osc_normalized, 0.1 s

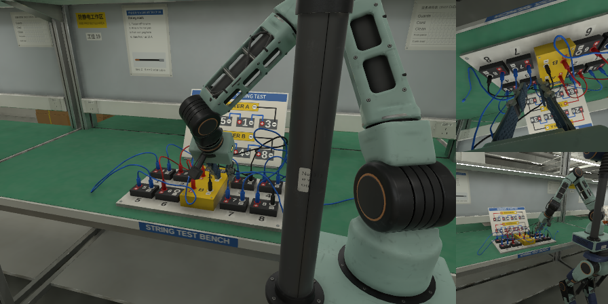R 264 394 986, 64 8 -77, -12 99 0, 28. Base. Camera -438 103 1357, 86 34 -37, 37 -93 -1

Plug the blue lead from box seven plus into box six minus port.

[0.059, 0.015, 0.138, -0.020, 0.060, 0.097, 0.59, 0.000, 0.000, 0.000]
